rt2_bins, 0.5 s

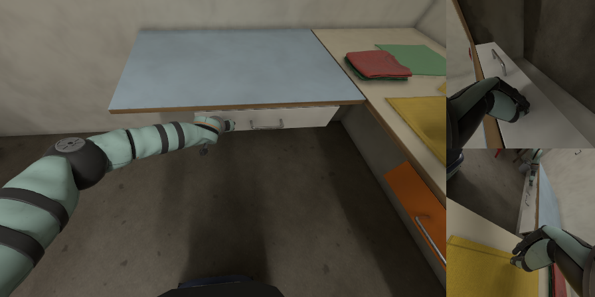R 484 -683 208, 20 -24 -95, 52 85 -10, 3, tips 13 32 104, 18 47 105, 3 47 105. L 702 -53 51, 76 22 -61, -17 98 14, 0, tips 12 -36 103, 19 -43 105, 3 -40 104. Base. Head -5 38. Camera 227 -10 567, 57 -7 -82, -8 -100 2

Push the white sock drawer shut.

0 128 128 128 128 128 128 245 128 128 128 128 128 128 128 128 128 132 128 128 128 128 128 255 128 128 127 128 128 128 128 128 128 128 128 128 128 128
